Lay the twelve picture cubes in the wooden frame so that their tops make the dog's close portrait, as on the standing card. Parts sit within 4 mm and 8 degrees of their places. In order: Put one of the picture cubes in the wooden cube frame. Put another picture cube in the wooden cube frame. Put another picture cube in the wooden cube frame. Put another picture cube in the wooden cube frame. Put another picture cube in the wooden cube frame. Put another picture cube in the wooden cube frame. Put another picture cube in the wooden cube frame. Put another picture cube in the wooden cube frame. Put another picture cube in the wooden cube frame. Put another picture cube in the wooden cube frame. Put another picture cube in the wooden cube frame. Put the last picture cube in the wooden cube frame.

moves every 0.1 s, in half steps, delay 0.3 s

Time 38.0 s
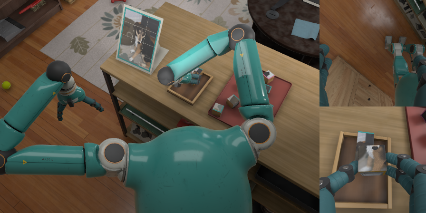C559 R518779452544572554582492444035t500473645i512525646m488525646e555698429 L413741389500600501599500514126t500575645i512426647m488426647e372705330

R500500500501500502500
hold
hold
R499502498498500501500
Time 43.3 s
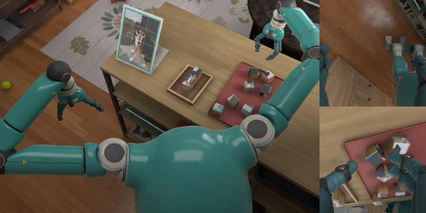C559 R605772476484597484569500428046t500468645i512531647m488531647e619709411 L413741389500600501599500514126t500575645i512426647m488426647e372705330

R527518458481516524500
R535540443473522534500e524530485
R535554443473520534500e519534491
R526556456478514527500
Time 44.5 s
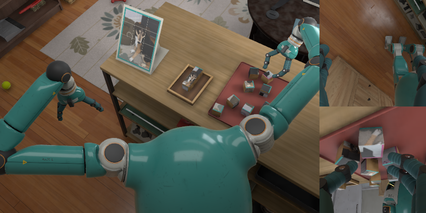C559 R614785460452582469554500416046t500468645i512531647m488531647e625719408 L413741389500600501599500514126t500575645i512426647m488426647e372705330

R498526501
R499518498
R502510499
hold
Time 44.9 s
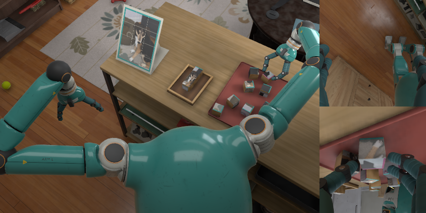C559 R614791461452582468555500417046t500468645i512531647m488531647e623723410 L413741389500600501599500514126t500575645i512426647m488426647e372706330

hold
hold
Rt500505500i500495500m500494500
hold
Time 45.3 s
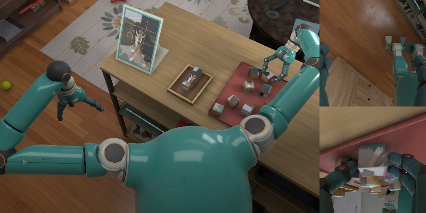C559 R614793460452582468555500416046t500468645i512531647m488531647e623723410 L413741389500600501599500514126t500575645i512426647m488426647e372705330

Ri500495500
Rt500505500i500495500m500494500
Rt500499500i500495500m500499500
Rt500505499i500496499m500495499
Rt500511497i500492498m500491497
Rt500517494i500490496m500488496
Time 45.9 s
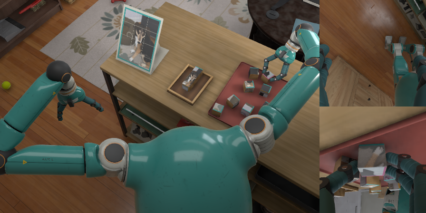C559 R614793460452582468555500416038t500471646i512526647m488526647e623723410 L413741389500600501599500514126t500575645i512426647m488426647e372705330

R500492500t500516495
R500478500t500517495i500489497m500488497
R500460500i500488497
R500446500
R500442500
R500450500
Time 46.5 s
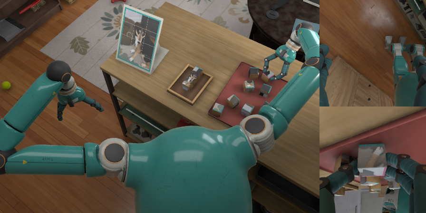C559 R614790460452582468555500416035t500473645i512525646m488525647e624721409 L413741389500600501599500514126t500575645i512426647m488426647e372706330

R500466500
R500484500
hold
hold
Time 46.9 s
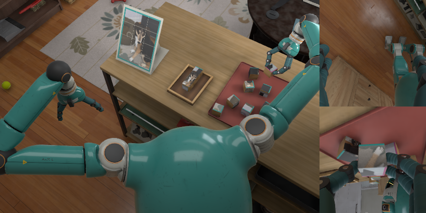C559 R614778460452582469555500416035t500474645i512525646m488525647e625717408 L413741389500600501599500514126t500575645i512426647m488426647e372705330

B500501499
B502504493
B505511483
B508518471
B511524461
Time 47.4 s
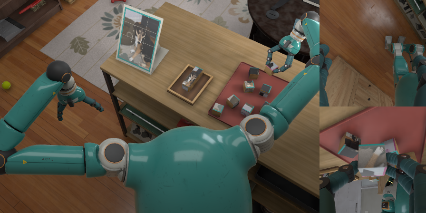C559 R614777460452582469554500416035t500474645i512525646m488525647e625717407 L414741389500600501599500513126t500575645i512426647m488426647e371705331

B513529454
B514531451
B514531450
B514529452
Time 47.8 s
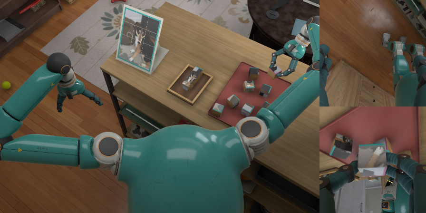C559 R618777452449582473546500411035t500474645i512525646m488525647e623717397 L411741401500600501600500504126t500575645i512426647m488426647e363705350

B512526458
B509520467
B506513478
B503506490
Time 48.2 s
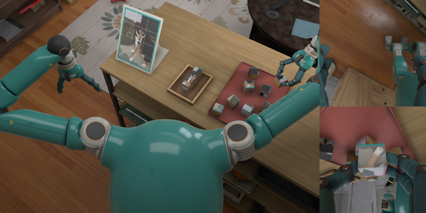C559 R621777439446582481532500405035t500474645i512525646m488525647e618717384 L409741419500600500599500489126t500575645i512426647m488426647e354705376

B501504494
B501508488
B501516476
B502523466
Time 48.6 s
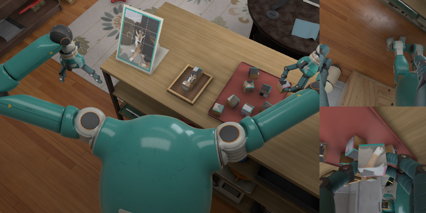C559 R622777434445582484527500404035t500474645i512525646m488525647e616717380 L410741427500600500599500483126t500575645i512426647m488426647e352705384

B504529459
B505532454
B505532452
B504531454
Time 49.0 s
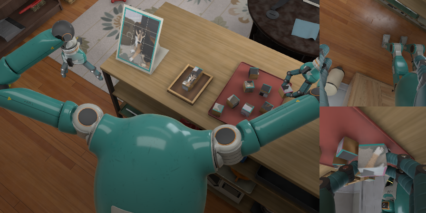C559 R622777425444582489519500402035t500474645i512525646m488525647e611717370 L410741434500600500597500475126t500575645i512426647m488426647e349705399

B503528458
B503524464
Rt500515496m500486496 B502518473
B501511483
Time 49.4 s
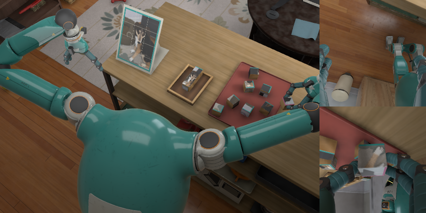C559 R620777409443582497505500400035t500474645i512525646m488525647e602717356 L411741448500600500592500462126t500575645i512426647m488426647e346705421

hold
hold
hold
hold
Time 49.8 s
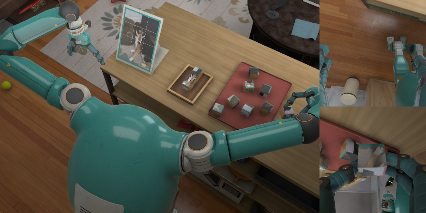C559 R618777400443582501498500400035t500473645i512525646m488525647e597717351 L412741455501600500589499455126t500575645i512426647m488426647e345705430

hold
R475496511486510499500
R447492522470522499500
R419490535456534498500
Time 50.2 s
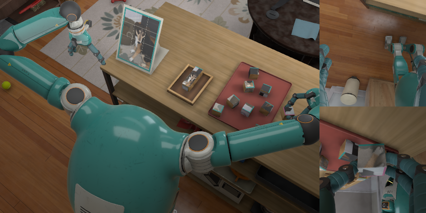C559 R619777400442582501498500400035t500473645i512525646m488525647e597717351 L413741455501600500589500455126t500575645i512426647m488426647e345705430

R402490543446542496500
R395492546444544493500
R393494548441544490500e485478547
R393496545440546489500e482478558
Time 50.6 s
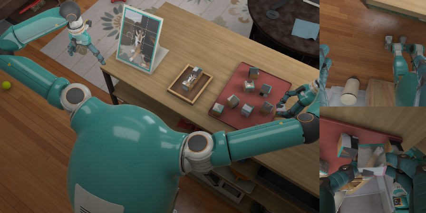C559 R605776406442581492478475406035t500473645i512525646m488525647e596713352 L413741455501600500589500455126t500575645i512426647m488426647e345705430

R393496548442546484500
R395500546442544482500
R395502546443542480500
R395504546443542477500
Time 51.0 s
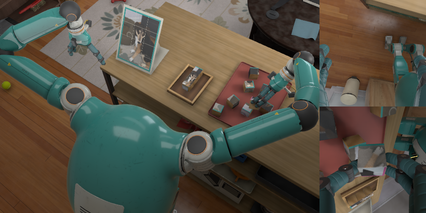C559 R581775417442578476448442437035t500473645i512525646m488525647e593709364 L413741455500600500589500455126t500575645i512426647m488426647e345706430

R395506546442540473500e447492591
R393508548443540470500e436496595
R394510549444540469500e428502591
R395514546446538468500
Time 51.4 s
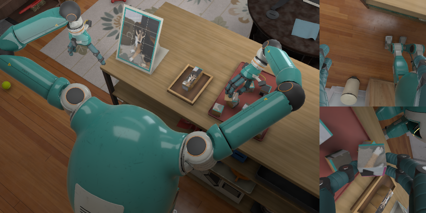C559 R558776427444573461425435486035t500473645i512525646m488525647e584707383 L413741455500600500589500455126t500575645i512426647m488426647e345706430

R395514546446534465500
R395518546446534462500
R397516546450532461500
R418514537461524467500
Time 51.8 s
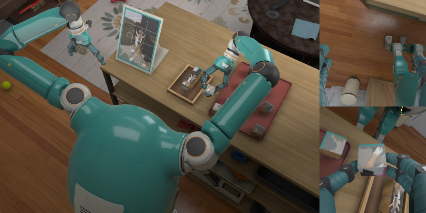C559 R534778438447566446415458533035t500473645i512525646m488525647e566710403 L413741455500600500589500455126t500575645i512426647m488426647e345706430

R444514524473516478500
R474508512487508488500
R493504504
R500500500500502500500
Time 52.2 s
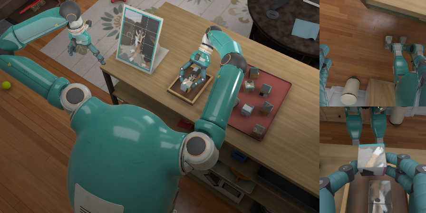C559 R514781447450558436419495558035t500473645i512525646m488525647e547719416 L412741455500600500589500455126t500575645i512426647m488426647e345706430

hold
hold
R506504500503498500500
R510510502504498499500
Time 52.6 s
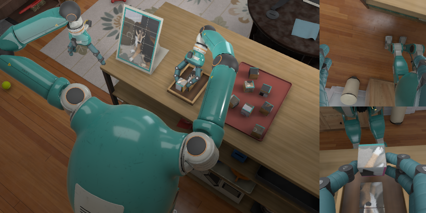C559 R512782447450557435421501561035t500473645i512525646m488525647e546720416 L413741455501600500589500455126t500575645i512426647m488426647e345706430

R507518502504498499500
R504526502
R503532503
R504532507
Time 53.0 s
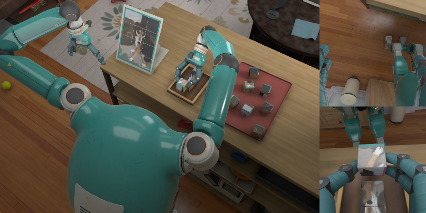C559 R514783448451559436420500560035t500473645i512525646m488525647e546721416 L413741455501600500589500455126t500575645i512426647m488426647e345706430

R502530506
R501526502
R499520498
R499516498
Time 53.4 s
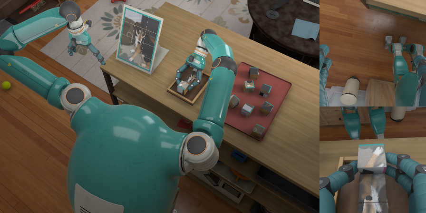C559 R514791449452559436420499560035t500473645i512525646m488525647e545727418 L413741455501600500589500455126t500575645i512426647m488426647e345706430

R499510498
hold
hold
Rt500508498i500494499m500494499
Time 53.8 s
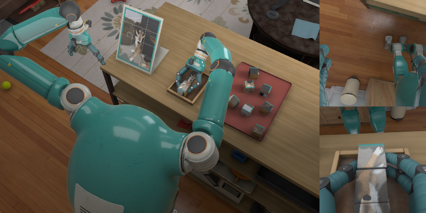C559 R514794448452559436420499560035t500473645i512525646m488525647e544729418 L413741455501600500589500455126t500575645i512426647m488426647e345706430

Rt500501500i500499500m500499500
Rt500499500i500502500m500502500
Rt500497500i500503500m500503500
Rt500497500i500504500m500504500
Rt500496500i500504500m500504500
Rt500498500m500504500
Ri500502500
hold
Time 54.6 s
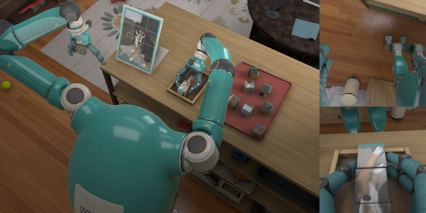C559 R514795448452559436420499560042t500469646i512528647m488528647e544729418 L413741455501600500589500455126t500575645i512426647m488426647e345706430

Ri500501500
R500492500
R500478500
R500464500
R500452500
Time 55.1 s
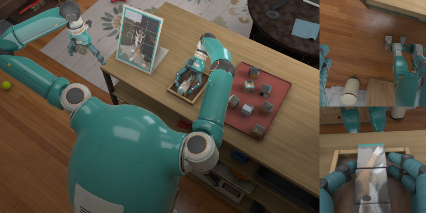C559 R514794448452559436420499560047t500468646i512531647m488531647e544729418 L413741455501600500589500455126t500575645i512426647m488426647e345706430

R500448500e502460496
R500454500
R500470500
R500486500
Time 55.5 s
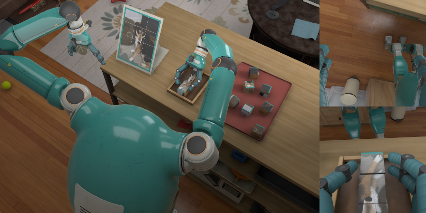C559 R514786448452559436420499560047t500468646i512531647m488531647e546721417 L413741455501600500589500455126t500575645i512426647m488426647e345706430

hold
hold
hold
Rt500497501i500502501m500502501
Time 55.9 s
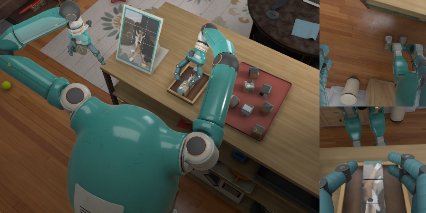C559 R514780448452559436420499560047t500468646i512531647m488531647e546718416 L413741455501600500589500455126t500575645i512426647m488426647e345705430

Rt500487503i500513503m500512502
Rt500476504i500525503m500527503
Rt500466501i500536500m500532501
Rt500468497i500528498m500531497
Rt500480496i500520496m500520496
Rt500490496
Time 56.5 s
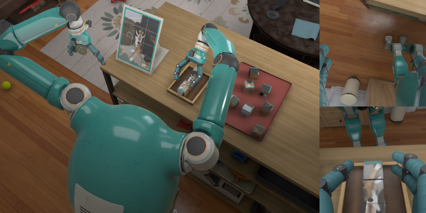C559 R514780448452559436420499560080t500451649i512548650m488549650e546719416 L413741455501600500589500455126t500575645i512426647m488426647e345705430

hold
Rt500498499
R506500495502500499500t500508500i500492500m500492500
R518496484505500496500t500513500i500488500m500488500
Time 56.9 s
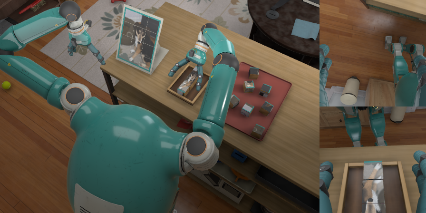C559 R514780448452559436420499560126t500426646i512572647m488573647e546719416 L413741455501600500589500455126t500575645i512426647m488426647e345705430

R532494473510500494500t500512500i500488500m500489500
R544494462513500491500t500509500i500489500m500490500e562450459
R551494458515500490500t500506500i500489500m500489500
R551496458515500490500t500506500i500488500m500489500
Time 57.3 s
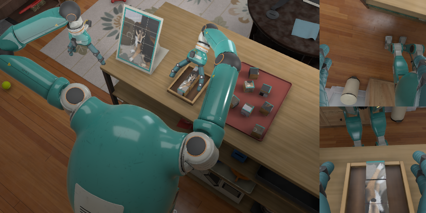C559 R517780446453562437420499560113t500435646i512564647m488564647e551713413 L413741455501600500589500455126t500575645i512426647m488426647e345705430

R551496458515500490500t500506500i500489500m500489500
R551496458515498490500t500507500i500489496m500489498e555468444
R551498458516498488500t500507500i500488491m500489494e554472440
R551500458516500488500t500508500i500487486m500488489
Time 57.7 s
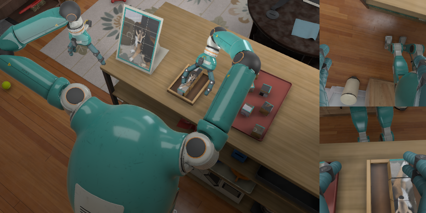C559 R528779437458572445420499560092t500443646i512551647m488552647e564702402 L413741455501600500589500455126t500575645i512426647m488426647e345706430

R550500457515500490500t500508498i500488488m500487486
R550500457515498490500t500509494i500496493m500490489e546488437
R551502458514498488500t500509491i500497497m500497494e544494435
R551504458515498490500t500510488i500498499m500498498e537490433
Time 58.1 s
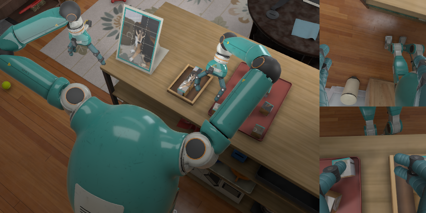C559 R539779428465582454419498559068t500451646i512535636m488537639e574695388 L413741455501600500589500455126t500575645i512426647m488426647e345705430

R550504460515498490500t500511491i500501500m500498499e541500428
R548506458515500490500t500506500i500498499m500496499e539506426
R550508457515500490500t500496503i500499499m500499500e531502426
R550508457514498488500t500499498e530510424
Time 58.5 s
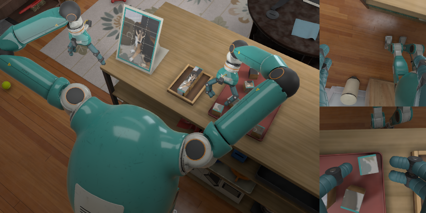C559 R550780419472589464419498558049t500464635i512530631m488530631e584695373 L413741455501600500589500455126t500575645i512426647m488426647e345705430

R550506460515498487500t500502494e530520421
R550506460516500488500t500505494
R551508458515500490500t500502498i500497499m500498499
R550510460515498490500t500501499i500499500m500501500
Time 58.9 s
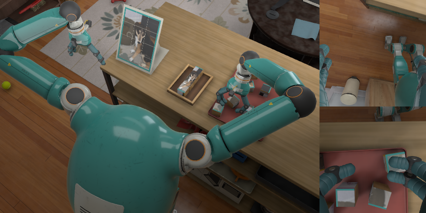C559 R562781409480595474418499557046t500466634i512529631m488528631e591697356 L413741455501600500589500455126t500575645i512426647m488426647e345706430

R548510458514498488500t500501500
R548508458514500488500i500501501
R550508460515500490500
R550510460515498490500
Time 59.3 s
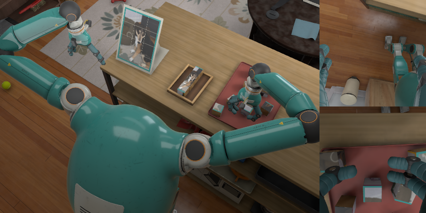C559 R573783400489598485418499557042t500469630i512528630m488528630e594702338 L413741455501600500589500455126t500575645i512426647m488426647e345706430

R544514465512498490500
R532520473509500492500
R520518483506500495500
R508510493
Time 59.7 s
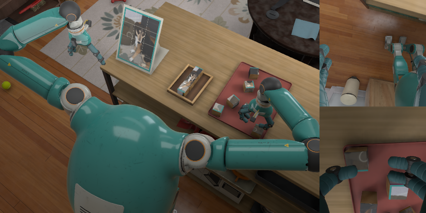C559 R584785391497600496418499557042t500470630i512529631m488529631e593709320 L413741455501600500589500455126t500575645i512426647m488426647e345706430

hold
hold
hold
R502502506
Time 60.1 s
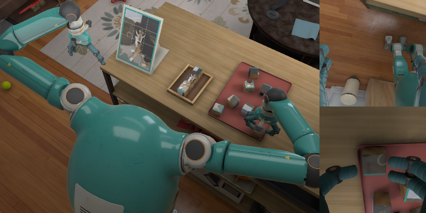C559 R588788388500600500417500556042t500470630i512529631m488529631e592711316 L413741455501600500589500455126t500575645i512426647m488426647e345706430

R502506511
R502514509
R500518503
R500516500
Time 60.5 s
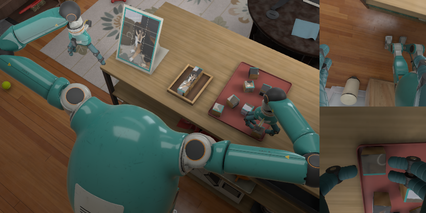C559 R588789389500600500417500556042t500470630i512529631m488529631e593710318 L413741455501600500589500455126t500575645i512426647m488426647e345706430

R500512500
R500508500
hold
hold
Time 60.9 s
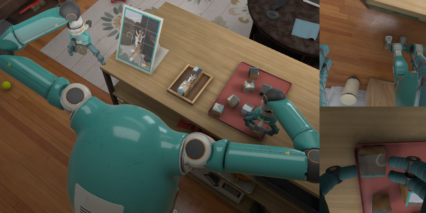C559 R588792390500600500417500556042t500470630i512529631m488529631e593710320 L413741455501600500589500455126t500575645i512426647m488426647e345706430

hold
Rt500506500i500495500m500492500
Rm500490500
Ri500495500m500495500
Rt500499499i500499499m500500499
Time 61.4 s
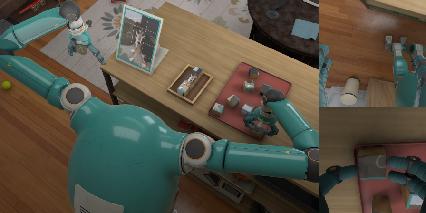C559 R588793390500600500417500556041t500471630i512528631m488528631e593710320 L413741455501600500589500455126t500575645i512426647m488426647e345706430

Rt500501498i500498499m500498498
Rt500502498m500497498
R500492500t500503499i500498499
R500478500500498500500m500497500
R491466511500492500500t500503499i500497499m500497500
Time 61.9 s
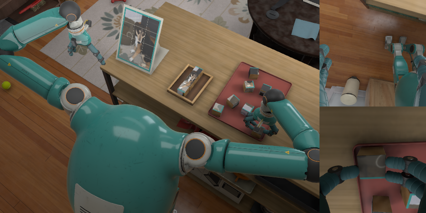C559 R588793390500600500417500556035t500473629i512525630m488524630e593710320 L413741455501600500589500455126t500575645i512426647m488426647e345706430

R472462529500482500500t500504499
R451464553500470500500t500505499i500496499m500496499
R431464573500460500500i500495499m500495499
R422470584500454500500t500506497m500494498
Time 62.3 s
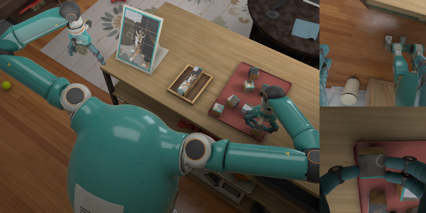C559 R586786393500600500414500551034t500473629i512524630m488524631e593709321 L413741455501600500589500455126t500575645i512426647m488426647e345706430

R420478585500452500500t500507497i500494498
R420486585500450500500
R419490586500450500500
R419494586500452500500
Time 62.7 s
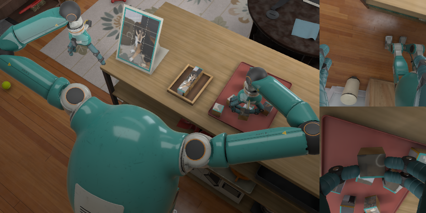C559 R569780411501600500402501519033t500473630i512524631m488524631e593701343 L413741455500600500589500455126t500575645i512426647m488426647e345706430

R421496587500452500500
R420498588501450502500
R419500586501450502500e445496601
R419500586500452500500
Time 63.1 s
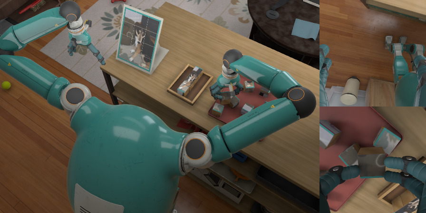C559 R551778430501600499402501482033t500473630i512524631m488524631e587697369 L413741455500600500589500455126t500575645i512426647m488426647e345706430

R420498588500452500500
R419500586501450502500
R419500586501450502500
R431502576500458500500m500492497
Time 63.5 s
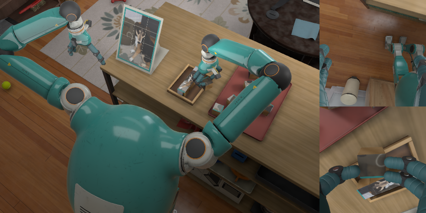C559 R531778452501600499418500442032t500474630i512521630m488524631e573698391 L413741455500600500589500455126t500575645i512426647m488426647e345705430

R448510556500468500500
R469512532503480500500
R488506513
hold
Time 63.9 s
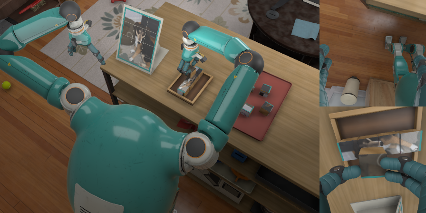C559 R518779466501600499437499422030t500475629i512518629m488525632e558704407 L412741455500600500589500455126t500575645i512426647m488426647e345705430

hold
hold
R497498505492500499500
R492498509486498499500
R492510507490498498500
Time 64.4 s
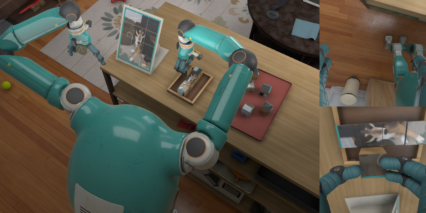C559 R517780468501600500440500420030t500475629i512518629m488525632e557705408 L413741455501600500589500455126t500575645i512426647m488426647e345705430

R498522501
R505530496500500500500t500505498i500499500m500490496
R506532495
R505530496
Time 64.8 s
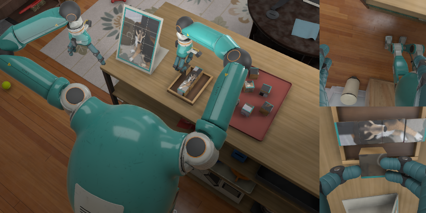C559 R515781469501600493440495420029t500475629i512518629m488525632e553708411 L412741455501600500589500455126t500575645i512426647m488426647e345706430

R502526499
R498522501
R498516501
R498508501
